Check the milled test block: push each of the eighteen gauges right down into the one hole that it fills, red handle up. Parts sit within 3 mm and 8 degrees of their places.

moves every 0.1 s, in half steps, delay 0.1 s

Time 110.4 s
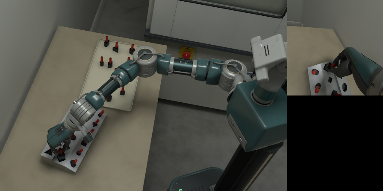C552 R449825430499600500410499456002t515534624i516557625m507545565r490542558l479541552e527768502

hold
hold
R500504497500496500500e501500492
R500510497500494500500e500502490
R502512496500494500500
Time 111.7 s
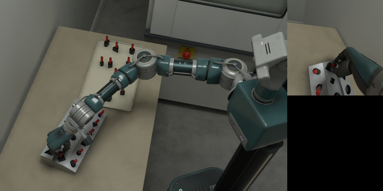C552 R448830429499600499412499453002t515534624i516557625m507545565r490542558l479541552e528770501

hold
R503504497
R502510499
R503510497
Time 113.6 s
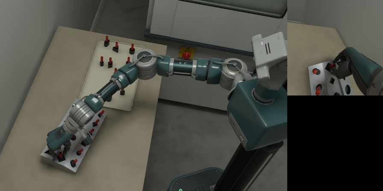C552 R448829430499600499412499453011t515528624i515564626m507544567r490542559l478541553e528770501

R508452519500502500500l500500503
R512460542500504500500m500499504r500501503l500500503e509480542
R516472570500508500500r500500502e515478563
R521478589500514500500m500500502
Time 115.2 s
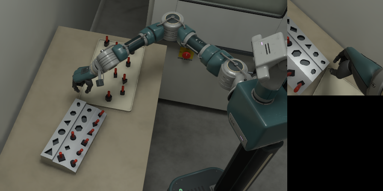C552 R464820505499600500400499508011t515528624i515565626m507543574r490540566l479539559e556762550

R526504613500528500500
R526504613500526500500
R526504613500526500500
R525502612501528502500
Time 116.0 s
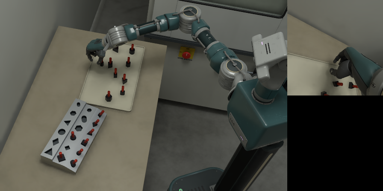C552 R474822552499600500411500546011t515528624i515565626m507543574r490540566l479539559e575761562

R526504613500528500500
R525504612501526502500
R525504612501526502500
R526504611500526500500
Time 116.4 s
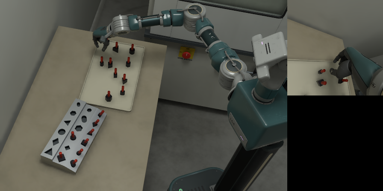C552 R478824576499600500422499562011t515528624i515565626m507543574r490540566l479539559e581760564

R525504603500522500500
R522504593503516500500
R519506577503510500500
R514506558
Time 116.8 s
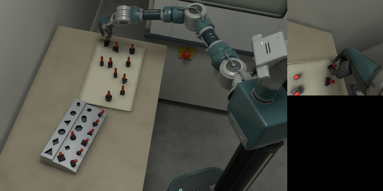C552 R483825597499600500431500573011t515528624i515565626m507543574r490540566l479539559e582760565

R510508534500502500500
R506510516
R504510505
R504506499
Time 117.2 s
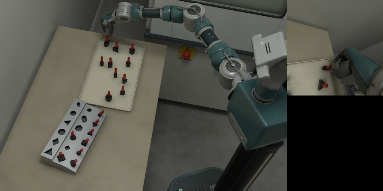C552 R484827604499600500432500574011t515528624i515565626m507543574r490540566l479539559e581761564

hold
R503498497
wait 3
R503510497
R502522499
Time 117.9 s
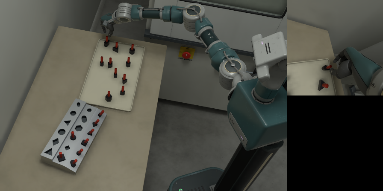C552 R484828604499600500432500574011t515528624i515565626m507543574r490540566l479539559e580761564

R502534499501500502500
R503538497
R503532497
R504520499
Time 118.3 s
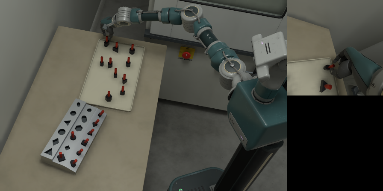C552 R484835604499600500432499574011t515528624i515565626m507543574r490540566l479539559e579762563

hold
R503500497
hold
hold
Rt499505500i500494500
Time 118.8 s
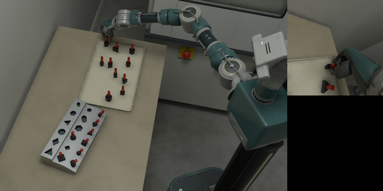C552 R484838604499600500432499574011t515528624i515565626m507543574r490540566l479539559e578762563

hold
Rt500505500i501493500
Rt500505500i501493500
Rt500505500i501493500
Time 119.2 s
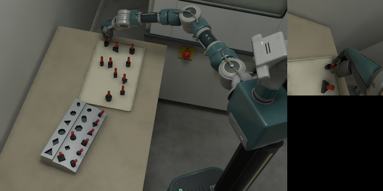C552 R484838604499600500432499574003t515533625i516559626m507543574r490540566l479539559e578762563

Rt500501500
Rt501505498i501494497r500500499
Rt501508497i501491496m500500497r500500497l500500497
R503496497i501493497
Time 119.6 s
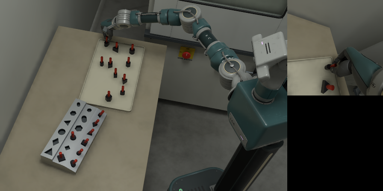C552 R484838604499600500432499574002t515533625i516556626m507543574r490540566l479539559e578762563

R503490497t501511497i502490497m500500497r500500497
R503480497t501510498m500500497r500500497l501501498
R505468496m500500497l501501498
R504456489m500500497r500500497l501501498
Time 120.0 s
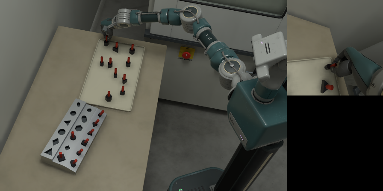C552 R484836604499600500432499574001t515534625i517556626m507543570r490540562l479540556e578762563

R501444479500498500500m500500497r500500497l500500498
R498440457500494500500
R494442433500490500500m500500497r500501498l500501498
R492452408500486500500
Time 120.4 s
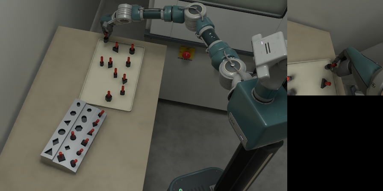C552 R483825598499600501431499572001t515534625i517556626m507543566r490540559l479540553e582760565

R488464391499484498500
R487476384499482498500m500501499r499501499
R485486381499480498500
R486494382500478500500
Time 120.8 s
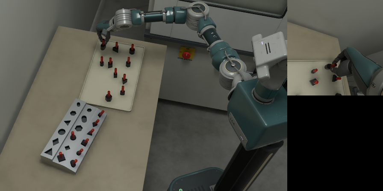C552 R480818576499600500423499563001t515534625i517556626m507544564r490542558l479541552e584759565

R486498382500478500500
R487500381500480500500
R487502381499480498500
R487504381497480500500
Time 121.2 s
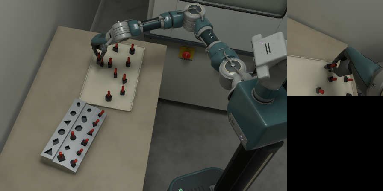C552 R477818552499600501414499551001t515534625i517556626m507544564r490542558l479541552e580760564

R486502382498480501500
R486502382500480500500
R487502381500480500500e447510474
R486502379500480500500e445508468
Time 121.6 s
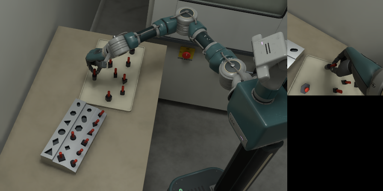C552 R474819528499600500408499538001t515534625i517556626m507544564r490542558l479541552e571763560

R486500382500480500500
R486504382500480500500
R486504382498480501500
R488504385498482501500
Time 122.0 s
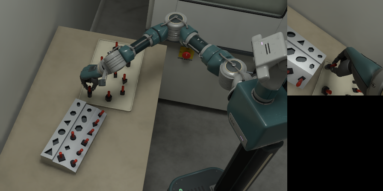C552 R470820503499600500403499524001t515534625i517556626m507544564r490542558l479541552e560765553

R490504397500486500500
R492504411500490500500e455506454
R494504430
R497506453
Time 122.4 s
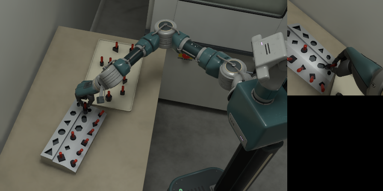C552 R467822483499600500401499515001t515534625i517556626m507544564r490542558l479541552e549767543

R500512474
R501514492
R503510497t502510497i501490497
hold
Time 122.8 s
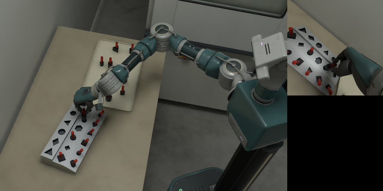C552 R467824478499600500401499515001t515534625i517556626m507544564r490542558l479541552e546769539

hold
R502498499
hold
hold
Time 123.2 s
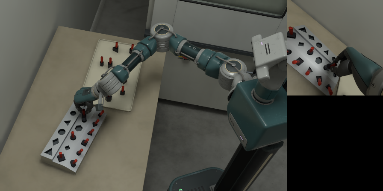C552 R467825478499600500401499515001t516535625i516557627m507544564r490542558l479541552e546769539

hold
R503500500500494500500
R503504500500490503500
R501506502500490503500
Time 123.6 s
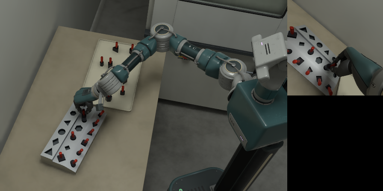C552 R467825478499600500401499513001t516535625i516557627m507544564r490542558l479541552e546769539

R501506502500490503500
R501506502
R503508500
R503510497
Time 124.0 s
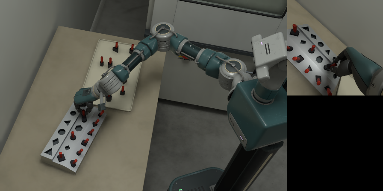C552 R466827479498600499400498508001t516535625i516557627m507544564r490542558l479541552e547769540

R503512497
R502510499
R502508499
R503504497
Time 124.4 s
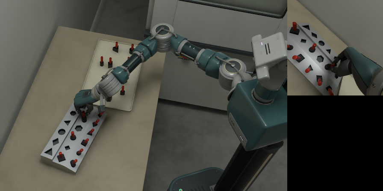C552 R466830479498600499400498508001t516535625i516557627m507544564r490542558l479541552e547770540

hold
hold
hold
R502504499t500509497i501489496
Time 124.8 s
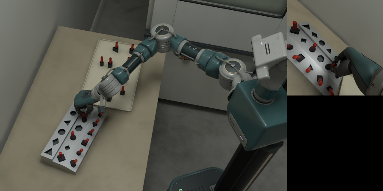C552 R466830479498600499400498508001t516535625i516557627m507544564r490542558l479541552e547771540

R502510499
R503510500
R503506500
hold
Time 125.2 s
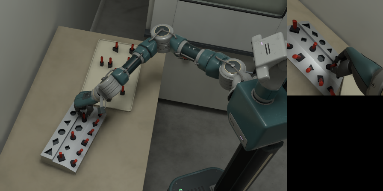C552 R466832479498600499400498508001t515534625i516556626m507544564r490542558l479541552e547771540

hold
Rt500507498i501493498
R502500499t500503499i500498499
Rt500499500i500501500
Rt500499500i500501500
R504498499t500498500i500502500
R504496499t500498500i499503500
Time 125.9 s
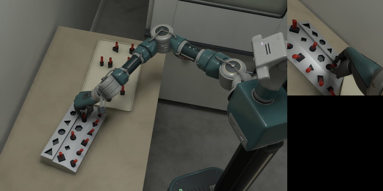C552 R466832479498600499400498508004t515532625i516557626m507545564r490542558l479541552e547771540

R504488499t500495500i499508500m500500502r500500501l500499501
R503478497i499508500m500498504r500498503l500500503
R504462499t500498500m500498505r501497504l500498505
R505452503500498500500m500498504r500499505
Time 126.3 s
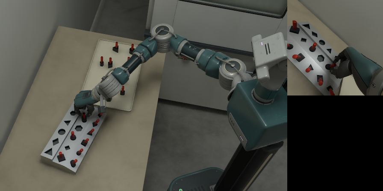C552 R467830479498600499400498508011t515528625i515563626m507544566r490541559l478541553e547771540

R510452518t500501500m500499504r500500504l500499502
R519462536500496500500i500500499m499500502r500501503l500500502
R528474560500490500500m499500502r500500502
R535484577500484500500m500501502r500500502
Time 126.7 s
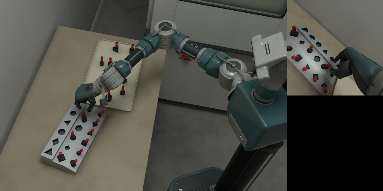C552 R468822482497600499400497506011t515528625i515566626m507542571r490540564l478540557e550768544

R542492592500474500500l501500501
R547496598502466499500m500501502
R548502603502464499500
R547508601500464500500i500499500
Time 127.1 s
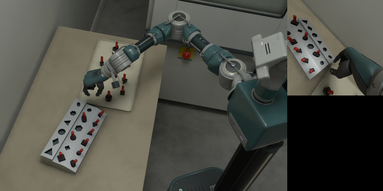C552 R476820501498600500401498489011t515528625i515566625m507543573r490540566l479540559e566764557

R545510602499464498500
R547510601500462497500
R547510601502462499500
R546512600501464502500e554492518
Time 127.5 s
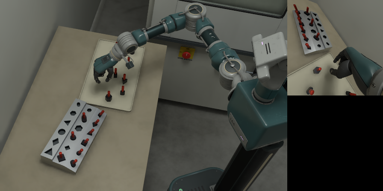C552 R486822522499600499407499464011t515528625i515565625m506543574r490540566l479540559e583759565

R543512594500472500500e544498513
R539512582500478500500
R533512566
R525512549502494499500
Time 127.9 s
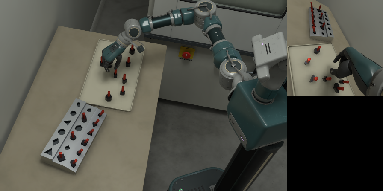C552 R494824542499600499416499445011t515528625i515565625m506543574r490540566l479540559e593758568

R515512531502496499500
R507512512
R504510502
R503506497
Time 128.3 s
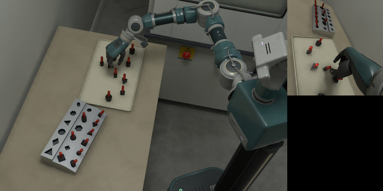C552 R498827549499600500418499443011t515528625i515565625m506543574r490540566l479540559e595757568

R502502499
hold
hold
hold
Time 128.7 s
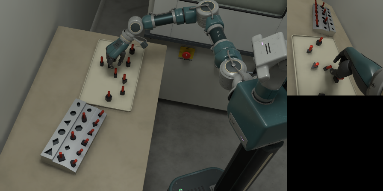C552 R498828549499600500418499443011t515528625i515565625m506543574r490540566l479540559e595757568

hold
R503510497
R504522499
R504534499
R502538499
R502532499
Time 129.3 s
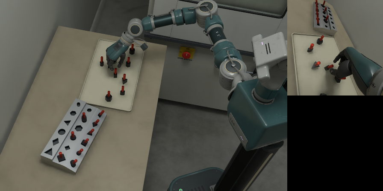C552 R498833549499600500418499443011t515528625i515565625m506543574r490540566l479540559e594758568

R502520499
R503508497
hold
hold
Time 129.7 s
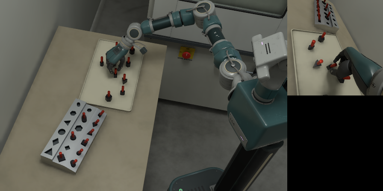C552 R498838549499600500418499443011t515528625i515565625m506543574r490540566l479540559e592758568

hold
Rt500506499i500496500
hold
Rt500506500i500496500
Rt500504500i501496500
Rt500503500i501496500
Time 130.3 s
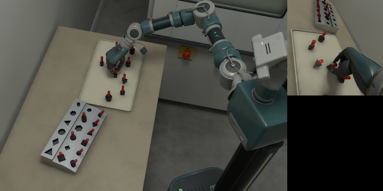C552 R498838549499600500418499443004t515533624i515562625m506543574r490540566l479540559e592758568

Rt500504500i501496500
Rt500501500i500499500
Rt500505498i500496498m500500499r500500499l500500499
R502496499m500500497r500500497l500500498
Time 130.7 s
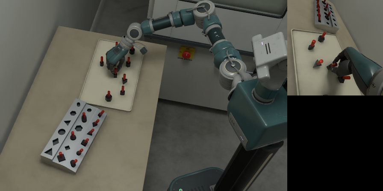C552 R498838549499600500418499443002t515535625i516559626m506543574r490540566l479540559e592758568

R502490499t500506498i500494498
R503480497i501495499m500500497r500500497l500500498
R502472496m500500497r500500497l500500498
R500464487t501506499m500500497r500501498l500501498
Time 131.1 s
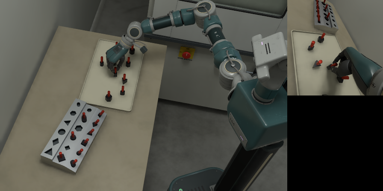C552 R498835549499600500418499443000t515536624i516559625m506543571r490540563l478540557e593758568

R493456472
R482454450500498500500
R473458426500496500500m500500499r500501499l501500499
R465462410500492500500
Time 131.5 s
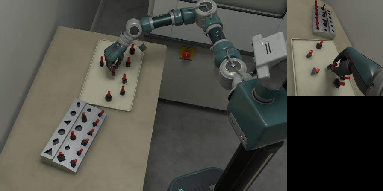C552 R495827543499600500419499442000t515536624i516559625m506543568r490541561l478541555e593757568

R463466401500490500500
R459468397500490500500
R459472394500490500500
R459474394498488501500
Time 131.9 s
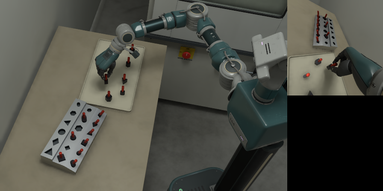C552 R486820522499600500423500437000t515536624i516559625m506544568r490541560l479540554e583760565

R462476394498488501500
R460478395500490500500e427508464
R459480394500490500500e423504454
R459478394501490502500
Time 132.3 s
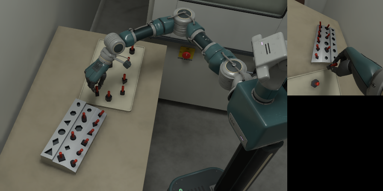C552 R478816501500600500428499431000t515536624i516559625m506544568r490541560l479540554e568763558

R462480394500488500500
R462478394500488500500
R459480394498490501500
R459484394500490503500
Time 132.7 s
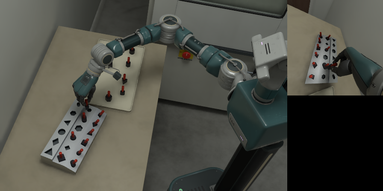C552 R469812479500600500434500425000t515536624i516559625m506544568r490541560l479540554e553763547

R459488394501490502500e433496418
R462496394500490500500
R462504397498490501500
R467520406498490501500
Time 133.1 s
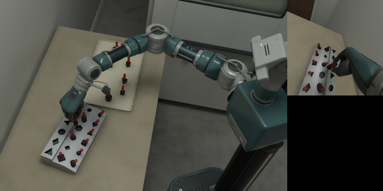C552 R459811457500600500440500420000t515536624i516559625m506544568r490541560l479540554e539763530

R472532422
R481544446501496502500
R489546468
R497542484
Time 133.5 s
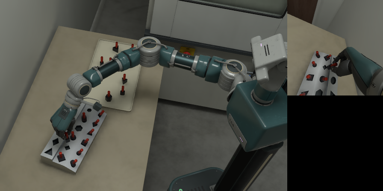C552 R453818443500600500443500418000t515536624i516559625m506544568r490541560l479540554e531767515

R501530494
R503518500
R504508499
R503504497
